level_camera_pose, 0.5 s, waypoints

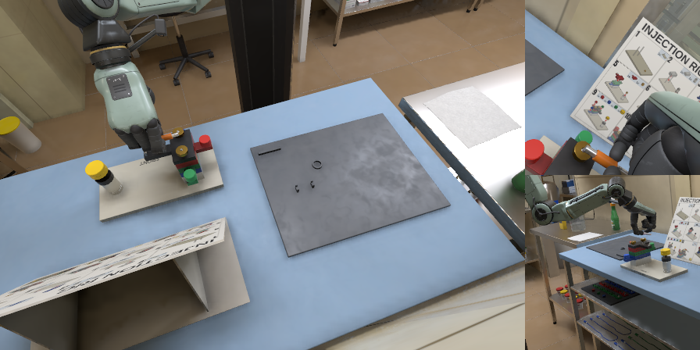R -237 449 367, 1 100 0, 30 0 -95, 0, tips 22 42 128, 24 68 131, 8 53 80, -13 50 71. Base. Camera 600, -4 85 53, 100 4 0
R441612342501600500530500405000t500500500i500500500m500500500r500500500 B500500500

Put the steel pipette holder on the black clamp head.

R431617342501600500529500404000t500502500i501497498
